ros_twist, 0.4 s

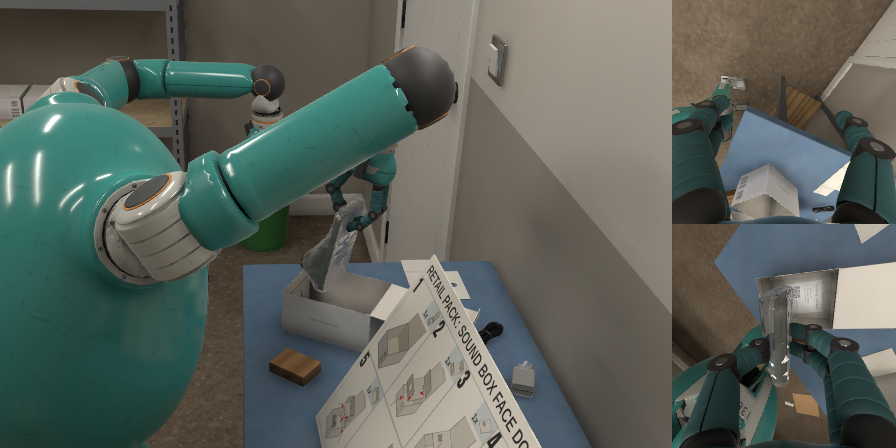R 416 -21 226, -16 23 -96, 54 -80 -28, 5, tips 0 -12 144, 12 11 146, -12 10 146. L 437 330 121, 0 -1 -100, 100 2 0, 118, tips 0 68 146, 12 -67 147, -12 -67 147. Base. Camera -236 -1046 834, 46 76 -46, 86 -50 4

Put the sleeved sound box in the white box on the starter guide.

right_twist: {linear: {x: 0.000, y: 0.000, z: 0.000}, angular: {x: 0.00, y: 0.00, z: 0.00}}
right_gripper: {position: 0.000}
right_thumb: {thumb_x: 0.000, thumb_y: 0.000, thumb_z: 0.000}
right_index: {index_x: 0.000, index_y: 0.000, index_z: 0.000}
right_middle: {middle_x: 0.000, middle_y: 0.000, middle_z: 0.000}
left_twist: {linear: {x: 0.000, y: 0.000, z: 0.000}, angular: {x: 0.00, y: 0.00, z: 0.00}}
left_gripper: {position: 0.118}
left_thumb: {thumb_x: 0.000, thumb_y: 0.000, thumb_z: 0.000}
left_index: {index_x: 0.000, index_y: 0.000, index_z: 0.000}
left_middle: {middle_x: 0.000, middle_y: 0.000, middle_z: 0.000}
cmd_vel: {linear: {x: 0.008, y: -0.043}, angular: {z: 0.143}}
